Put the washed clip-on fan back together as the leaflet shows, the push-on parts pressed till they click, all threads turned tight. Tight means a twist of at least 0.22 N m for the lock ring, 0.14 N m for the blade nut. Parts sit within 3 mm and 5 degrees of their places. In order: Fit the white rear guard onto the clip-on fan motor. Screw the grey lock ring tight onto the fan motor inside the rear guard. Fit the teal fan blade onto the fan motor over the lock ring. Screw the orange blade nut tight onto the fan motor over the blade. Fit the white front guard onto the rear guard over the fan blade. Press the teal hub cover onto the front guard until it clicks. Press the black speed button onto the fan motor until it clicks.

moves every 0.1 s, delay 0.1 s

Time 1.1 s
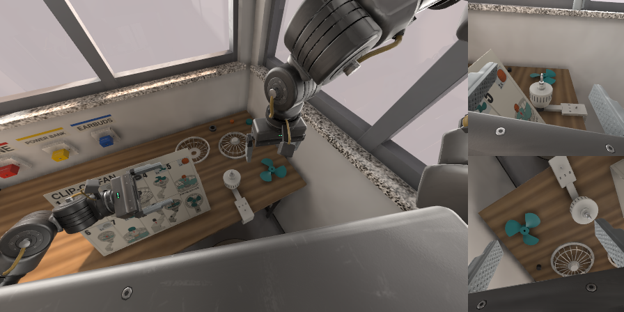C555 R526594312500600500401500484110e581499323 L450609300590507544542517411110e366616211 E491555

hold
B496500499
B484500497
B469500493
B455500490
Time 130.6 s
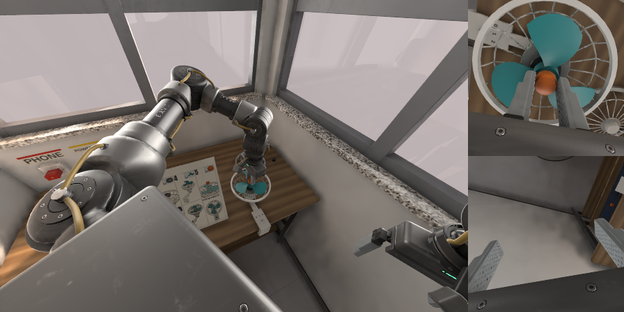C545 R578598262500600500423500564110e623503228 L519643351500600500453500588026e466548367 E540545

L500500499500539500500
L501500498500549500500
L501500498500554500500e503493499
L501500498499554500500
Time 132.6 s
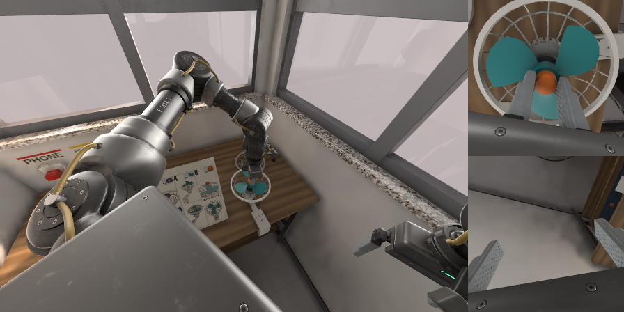C545 R578599262500600500423500564110e623503228 L519643352501600500501500400026e470540366 E540545

L498500498499546501500
L500500497499536501500
L501500497499522500500
L500500496499511500500
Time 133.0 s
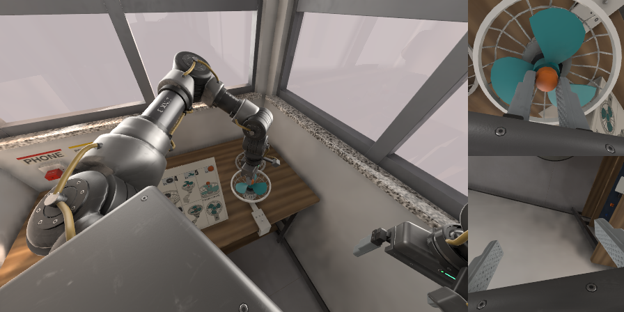C545 R578599262500600500423500564110e623503228 L519643352500600501448501415026e470540365 E540545

hold
hold
L500500497499502500513
hold
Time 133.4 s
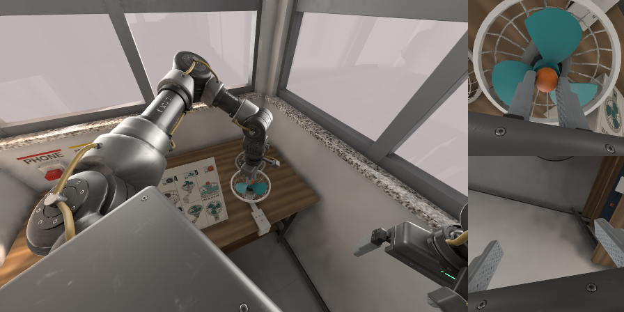C545 R578599262500600500423500564110e623503228 L519643352500600501445501417026e470540366 E540545

hold
hold
hold
hold
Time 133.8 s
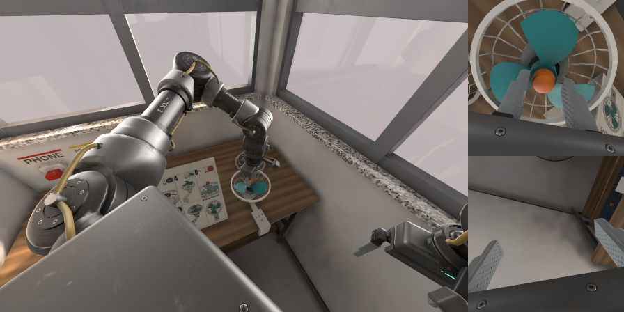C545 R578599263500600500423500564110e623503228 L519643351500600500444500417039e470540366 E540545

hold
L500493499
L500486500
L501477502500495499500
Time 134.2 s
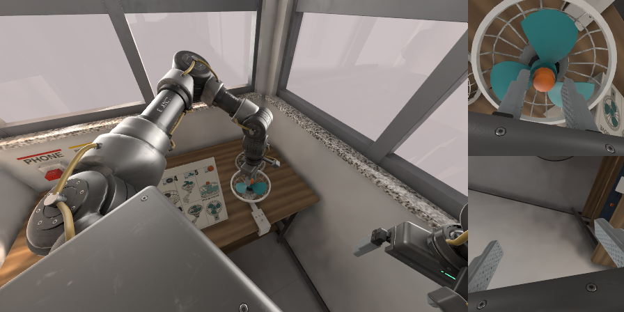C545 R578599262500600500423500564110e623503228 L519642351500600500443500418039e470540366 E540545

L500474506499489498500
L501477516498483497500
L502484525498478496505
L503495535498472495500
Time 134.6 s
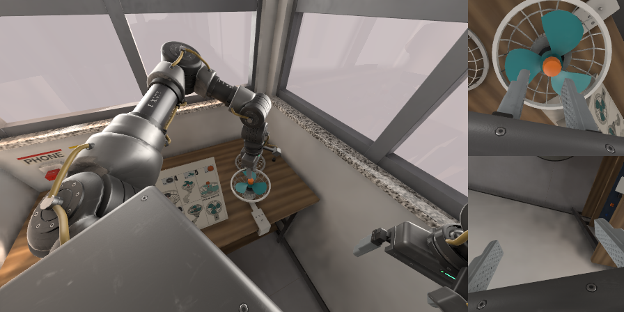C545 R578599263500600500423500564110e623504228 L520632356504600498458500409039e465535366 E540545

L503503539498468494500e482509503
L504509539499466493500e485511503
L504511537501466493500e488513503
L503513536502466493500
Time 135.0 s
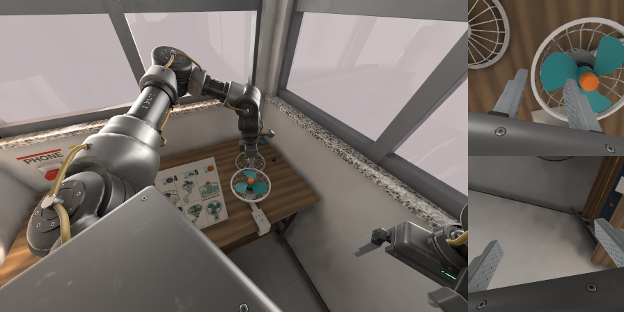C545 R578599262500600500423500564110e623503228 L521634371513599500503500400044e458537367 E540545

L502514536502466493500
L502515536503466493500
L502516537504466494500
L502518538505466494500
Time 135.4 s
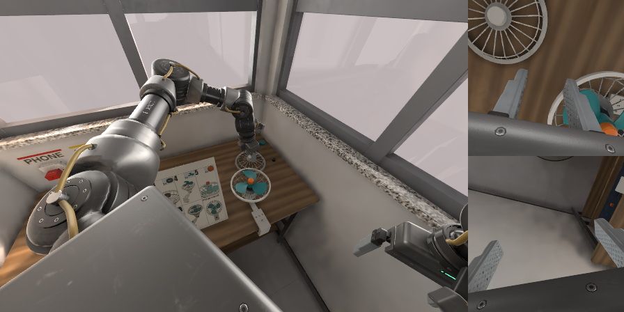C545 R578599263500600500423500564110e623503228 L522640386520597511549500413044e454545368 E540545

L503518539505467495500
L502518538505470496500
L501517534505475497500
L500513526504483498500
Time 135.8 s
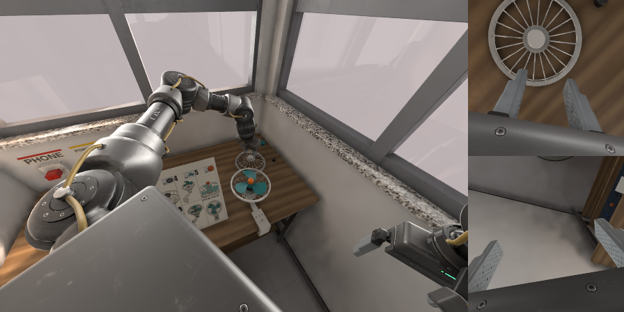C545 R578599263500600500423500564110e623503228 L523647402518595525582500443044e457552368 E540545

L501508517503490499500
L501503508502496499500
hold
L500500499500500500500
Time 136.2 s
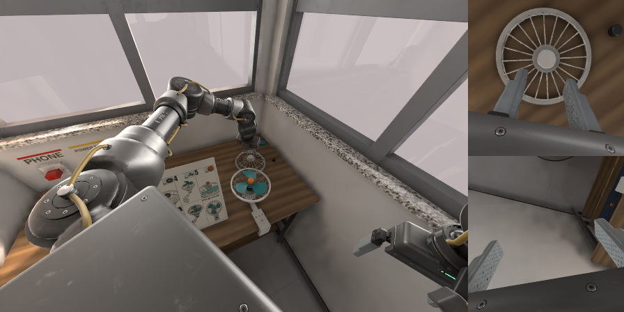C545 R578599262500600500423500564110e623503228 L523650408516594530589500454044e461556368 E540545

hold
hold
L501506502
L502514504
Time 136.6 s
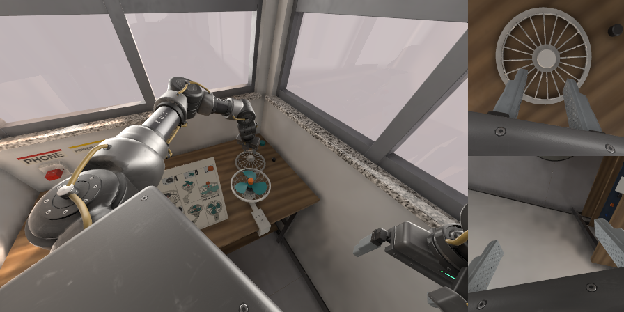C545 R578599263500600500423500564110e623503228 L523650408516594530589500454044e461557368 E540545

L504525508
L506531511
L505530510
L504524508
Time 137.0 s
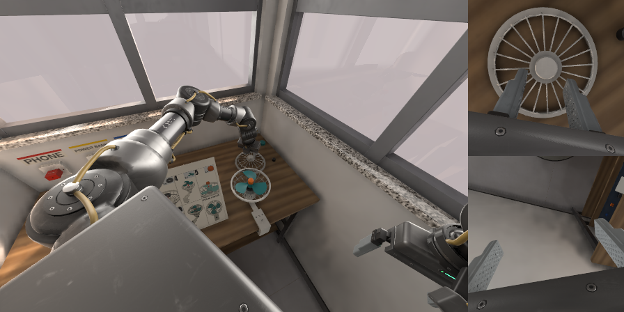C545 R578599263500600500423500564110e623503228 L525661411516594530589500454044e465563368 E540545

L503517505
L502513504
L501507502
L500503501
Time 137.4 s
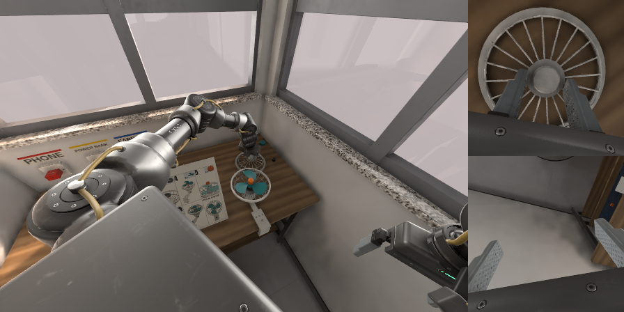C545 R578599263500600500423500564110e623503228 L526668414516594530589500454044e470569366 E540545

hold
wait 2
L500499499500500500460
L500500500500500500460
L500500500500500500460e502497500
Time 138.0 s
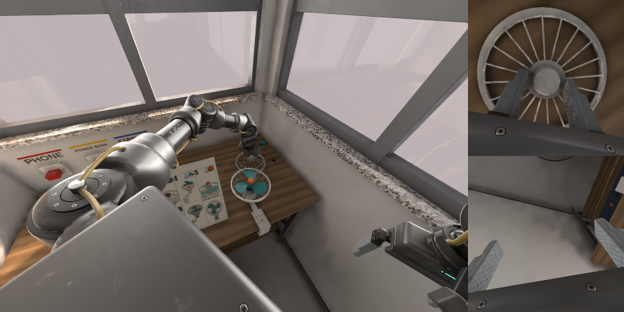C545 R578599263500600500423500564110e623503228 L526668414516594530589500454044e470569366 E540545

L500500500500500500466
hold
hold
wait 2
L500494500
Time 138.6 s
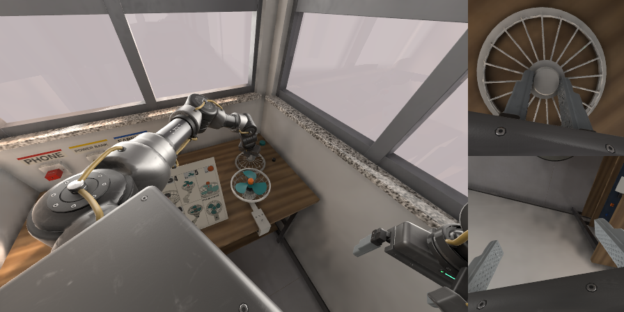C545 R578599263500600500423500564110e623504228 L526668414516594530589500454030e471569366 E540545

L500485500
L501470498
L501459494500501500500
L502451489500503500500
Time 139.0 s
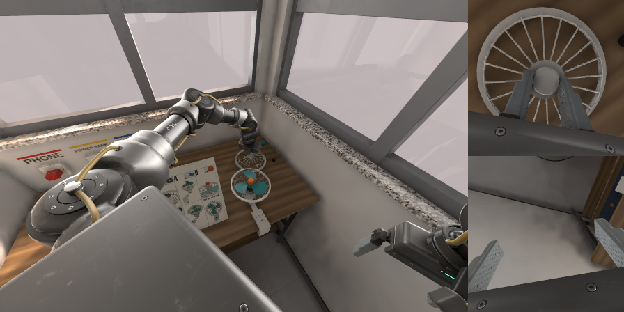C545 R578599262500600500423500564110e623504228 L526660413516594530589500454030e469565367 E540545

L502447485500503500500
L503447480500504500500
L502449476499504501500e487464499
L501451471499504501500
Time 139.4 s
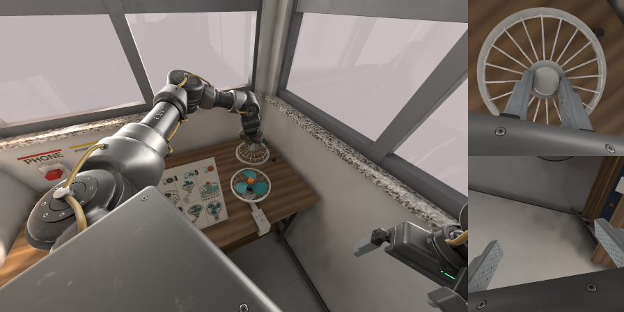C545 R578599263500600500423500564110e623504228 L527639406518594530586500450030e462552368 E540545

L499454467499504500500
L498459461500504500500
L495464456500504500500
L493473451499504500500
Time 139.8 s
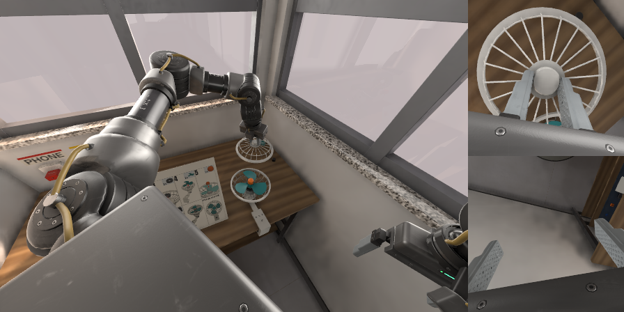C545 R578599263500600500423500564110e623504228 L527621392519594529584500445030e456539367 E540545

L491481448499504501500e491482496
L489492446499504501500e495487497
L487500445499504501500e499492498
L486509446499504500500e504492498
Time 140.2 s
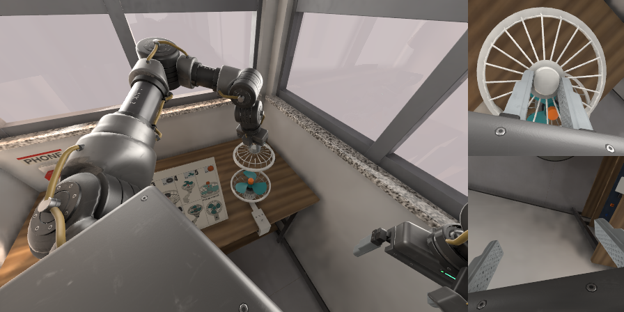C545 R578599263500600500423500564110e623504228 L522615372520594528580500440030e452532366 E540545

L485516448500504500500e511491498
L486520453499503500500e516497499
L487519461499502501500
L491515473499502501500
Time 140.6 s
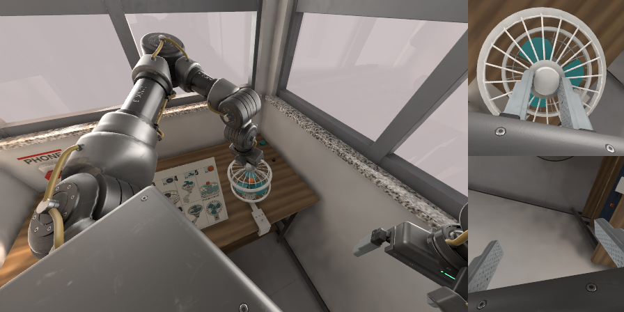C545 R578599263500600500423500564110e623504228 L517621352522594527578500437030e456530365 E540545

L494510484
L497505493
hold
hold
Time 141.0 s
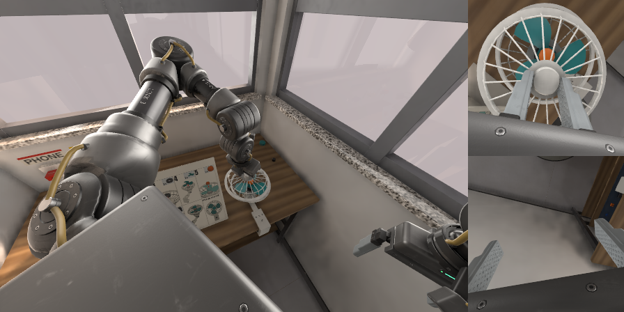C545 R578599262500600500423500564110e623504228 L514625346522594526577500436030e461532365 E540545

L500499499
hold
hold
L504501505
L508504510
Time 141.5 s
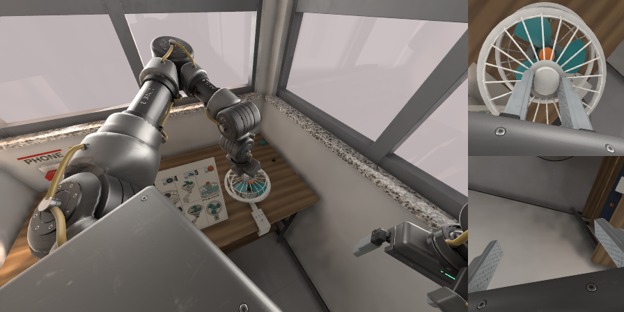C545 R578599263500600500423500564110e623504228 L514625346522594526577500436030e461532365 E540545

L512510514
L512515514
L508518509
L503517504
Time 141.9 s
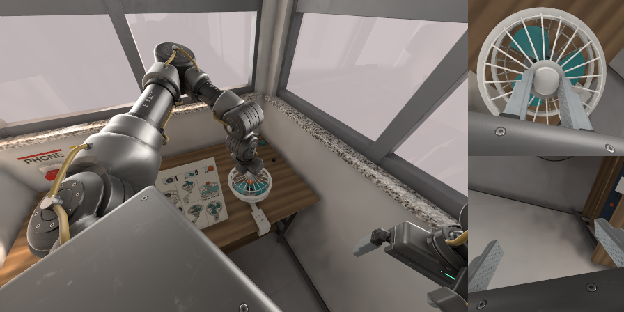C545 R578599263500600500423500564110e623504228 L518628350521594525577500436030e461536366 E540545

L500515500
L500512499
L500507499
L500502500
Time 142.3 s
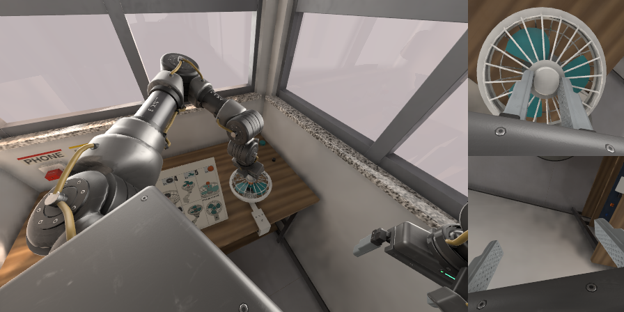C545 R578599263500600500423500564110e623504228 L519635351522594526577500436030e462542367 E540545

hold
hold
hold
L500500500
L501501500
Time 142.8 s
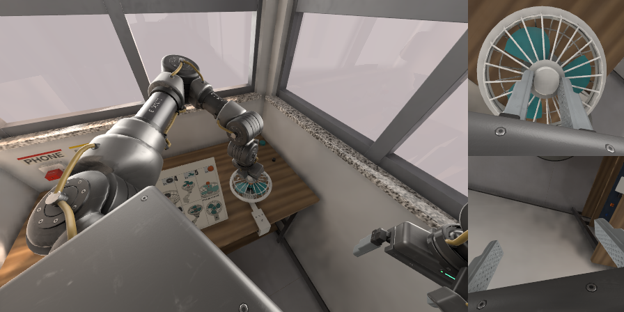C545 R578599263500600500423500564110e623504228 L519635351522594526577500436030e462542367 E540545

L501502500
L500502500
L500503500
L500506500
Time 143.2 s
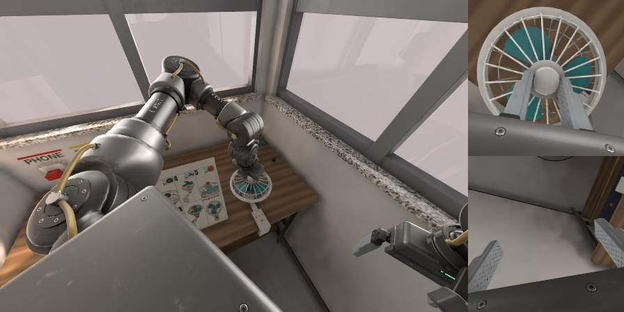C545 R578599263500600500423500564110e623504228 L519636352522594526577500436030e462543367 E540545

L500509500e504505500
L500512500500500500500e504505500
L500515500e502510501
L499518500e502512501
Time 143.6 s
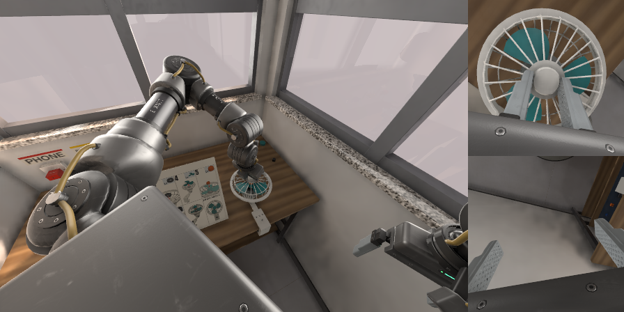C545 R578599263500600500423500564110e624504229 L520636352523593528576500435031e463543368 E540545

hold
L499515500
hold
hold
L500512500
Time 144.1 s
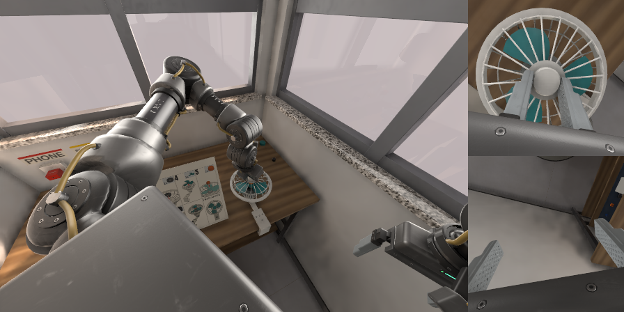C545 R578599263500600500423500564110e624504229 L520637353523593528576500435030e463543368 E540545

L500508500
L500505500
L500502500
L500499500
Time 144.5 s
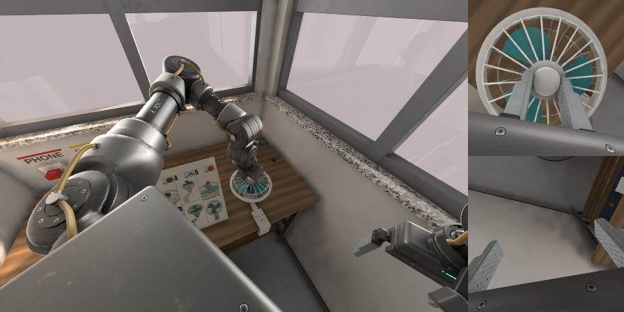C545 R578598263500600500423500564110e623503228 L519637352523594527576500435030e463543367 E540545

L500497500
L500496500
hold
hold
L500496500500499500514
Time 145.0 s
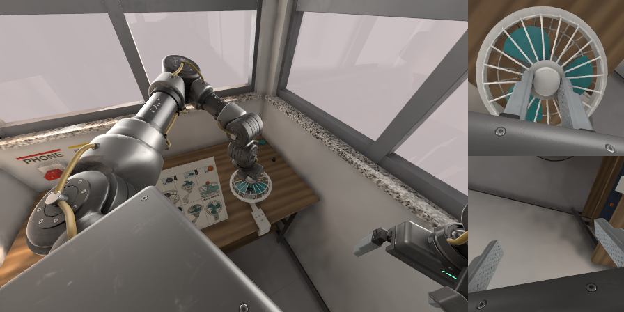C545 R578598262500600500423500564110e623503227 L519637351522594526576500435030e462542367 E540545

hold
hold
hold
hold
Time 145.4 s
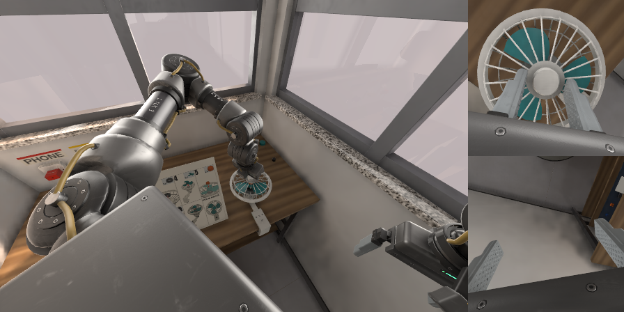C545 R578598263500600500423500564110e623503228 L519636352522594526577500436044e462542367 E540545

hold
hold
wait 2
L500501499
hold
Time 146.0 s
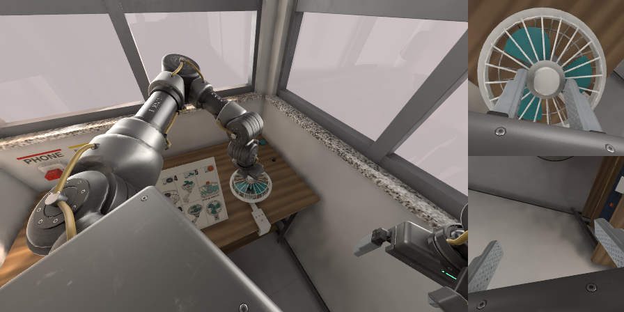C545 R578598263500600500423500564110e623503228 L519636352522594526577500436044e462542367 E540545

hold
hold
L500493500
L499485500
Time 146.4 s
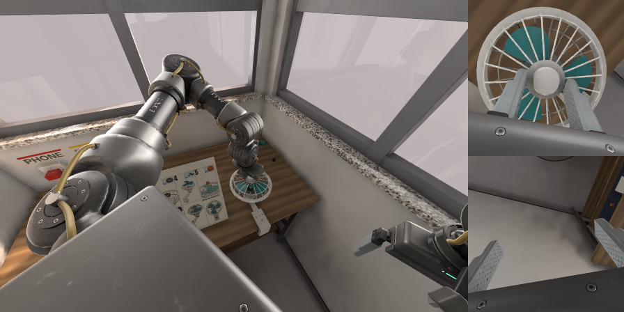C545 R578598262500600500423500564110e623503228 L519636351522594526577500436044e463542367 E540545

L499475503501498499500
L497470509503495498510
L494471522504491497500
L489476535505488497500
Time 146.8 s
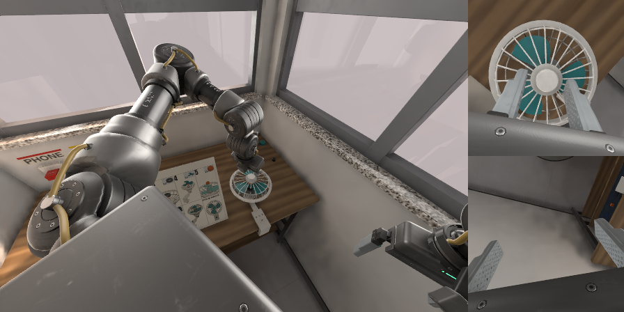C545 R578599263500600500423500564110e623503228 L519626354522593529579500439049e460536366 E540545

L486486548507486496500e474494499
L483495555508484496500
L482502557509483496500
L482505556509483496500
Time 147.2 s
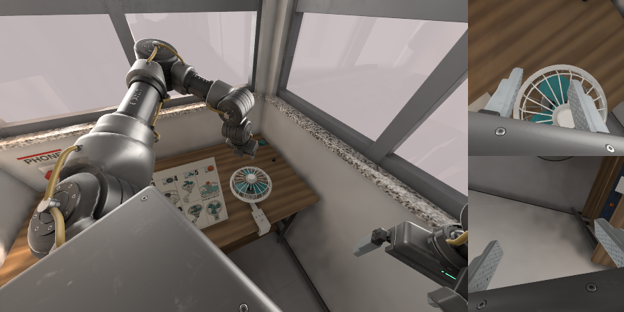C545 R578599263500600500423500564110e623503228 L513621374520589542590500457054e450533366 E540545

L484507551508486497500
L486508544506489498500
L490506531504493499500
L494504519503496500500
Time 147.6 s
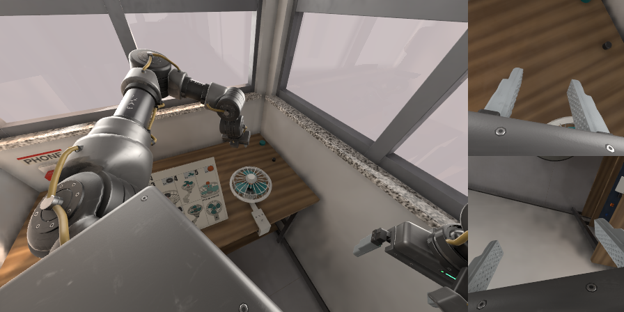C545 R578599262500600500423500564110e623503228 L507624393514584553597500475054e443539366 E540545

L498501508502498500500
hold
hold
hold
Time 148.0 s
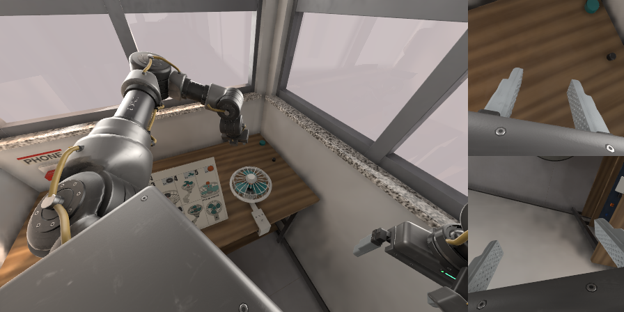C545 R578599263500600500423500564110e623503228 L506624397513582555597500477054e443540367 E540545

hold
B502500505
L500500500 B507500518
B515500537
L499502502 B521501556
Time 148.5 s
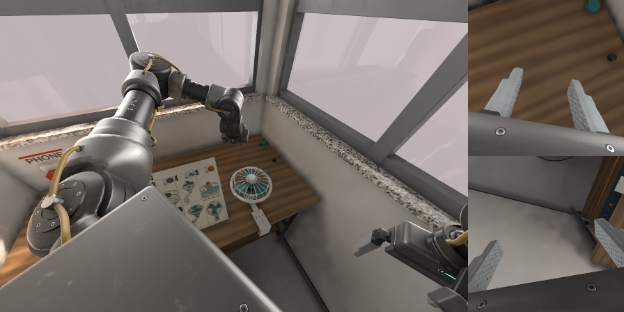C545 R578599263500600500423500564110e623503229 L506624397513582555597500477054e443540367 E540545

R500501505 L498503504 B525502570
B526502573
L497500501 B524502567
L499498498e502497500 B519502554
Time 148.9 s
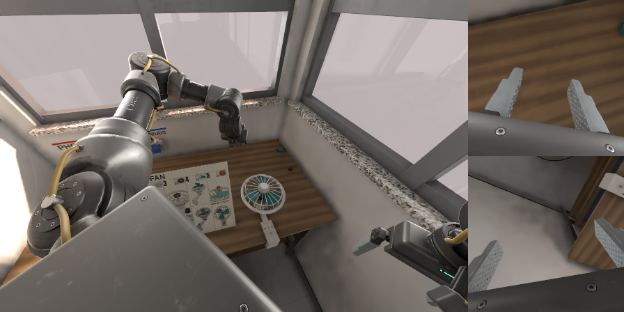C545 R578599263500600500423500564110e623503228 L505625397513582555597500477054e442540366 E540545

Le502497500 B511501536
R500499496 L502497497 B504501511
R501500495 L502498497 B501501489
B500501469
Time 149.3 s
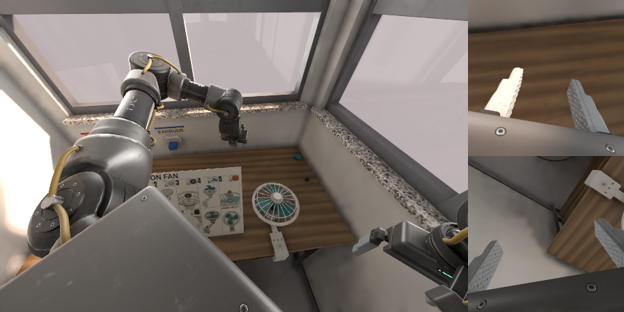C545 R578599263500600500423500564110e623504228 L505625396513583555597500477054e442540366 E540545

L504499499 B500501453
L504500500 B500501441
R501500499 L503500500 B500501433
L501500499 B500501429
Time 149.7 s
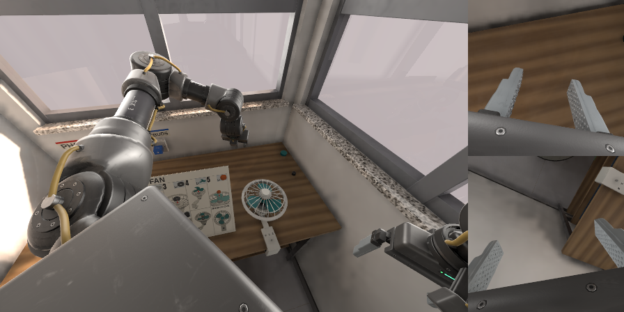C545 R579599262500600500423500564110e624504228 L506625397513582555597500477054e443540367 E540545

R499499498 B500501426
B500501427
B499501433
B499501443
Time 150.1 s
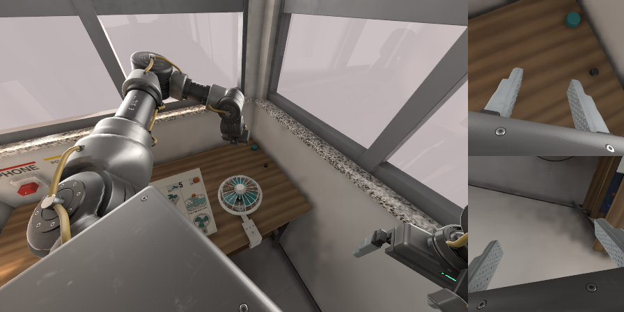C545 R578599262500600500423500564110e624504228 L506625397513582555597500477054e444540367 E540545

B500501455
B500501468
L498500501 B500501484
R499500502 L497500501
